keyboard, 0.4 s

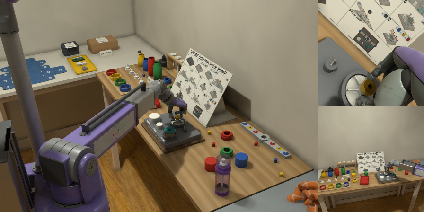R 48 933 1501, 0 100 -1, 86 1 51, 15, tips 15 23 122, 15 72 123, 6 35 85, -8 30 76, -18 32 68. Base. Camera 1856, -2 50 87, 100 5 0

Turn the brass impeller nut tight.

> q43 x1 middle 0 1 1
